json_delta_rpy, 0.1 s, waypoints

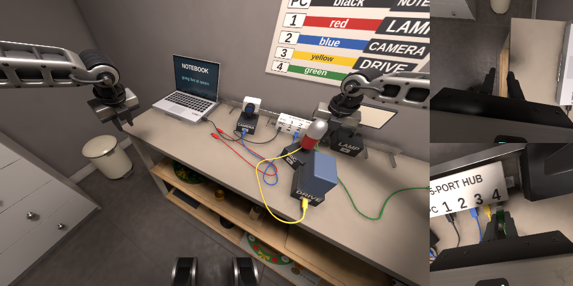R 507 -385 59, 11 -7 -99, -51 -86 0, 15. L 509 310 111, 23 26 -94, 75 -67 0, 26. Base. Head 0 46. Camera 121 0 421, 70 0 -72, 0 -100 0

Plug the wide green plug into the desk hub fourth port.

{"right": {"position": {"x": -1.6, "y": -0.7, "z": -9.5}, "rotation": {"roll": 0.1, "pitch": 0.2, "yaw": -0.3}, "grip": 0.00}, "left": {"position": {"x": -0.8, "y": 1.1, "z": -0.6}, "rotation": {"roll": -0.1, "pitch": -0.1, "yaw": 0.5}}, "head": {"pan": -0.2, "tilt": -0.1}}
